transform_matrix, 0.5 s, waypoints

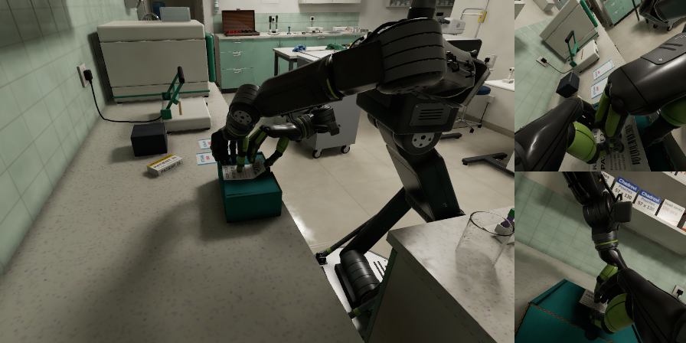R 479 160 103, 58 31 -75, 78 5 62, 20, tips 16 27 124, 21 62 126, 4 62 125, -12 63 122, -27 65 109. L 537 139 90, 2 -2 -100, -37 93 -3, 30, tips 15 -24 124, 21 -69 126, 4 -69 125, -12 -70 121, -27 -72 109. Base. Camera 556 830 464, -10 -86 -50, -99 11 0
right matrix: -0.229 0.782 0.580 0.479 0.949 0.047 0.312 0.160 0.216 0.622 -0.753 0.103; gripper: 0.020; thumb: 0.016 0.027 0.124; index: 0.021 0.062 0.126; middle: 0.004 0.062 0.125; ring: -0.012 0.063 0.122; little: -0.027 0.065 0.109
left matrix: -0.930 -0.366 0.021 0.537 -0.367 0.930 -0.023 0.139 -0.011 -0.029 -1.000 0.090; gripper: 0.030; thumb: 0.015 -0.024 0.124; index: 0.021 -0.069 0.126; middle: 0.004 -0.069 0.125; ring: -0.012 -0.070 0.121; little: -0.027 -0.072 0.109
base: 0.000 0.000 0.000

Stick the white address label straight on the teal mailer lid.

right matrix: -0.190 0.887 0.422 0.464 0.954 0.064 0.293 0.159 0.233 0.458 -0.858 0.102; gripper: 0.018; thumb: 0.016 0.029 0.124; index: 0.021 0.063 0.126
left matrix: -0.931 -0.364 0.019 0.535 -0.364 0.931 -0.029 0.140 -0.007 -0.034 -0.999 0.083; gripper: 0.031; thumb: 0.015 -0.022 0.125; index: 0.021 -0.069 0.125; ring: -0.013 -0.070 0.122
